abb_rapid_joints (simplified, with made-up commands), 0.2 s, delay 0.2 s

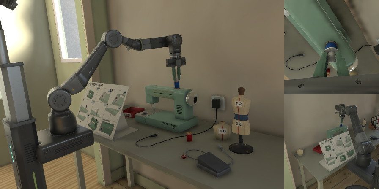R joints 20 55 33 0 92 -80, 680 -302 302, 1 -1 -100, 86 -51 1, 17. Torso joints 472. Base. Camera -451 -1224 524, 66 72 -21, 73 -68 -8
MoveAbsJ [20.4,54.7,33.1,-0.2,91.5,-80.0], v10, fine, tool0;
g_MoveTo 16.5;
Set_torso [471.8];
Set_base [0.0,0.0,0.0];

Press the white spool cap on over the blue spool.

MoveAbsJ [20.4,55.0,33.5,0.0,91.4,-80.1], v20, fine, tool0;
g_MoveTo 0.0;
Set_torso [470.2];
Set_base [-0.1,0.0,0.0];
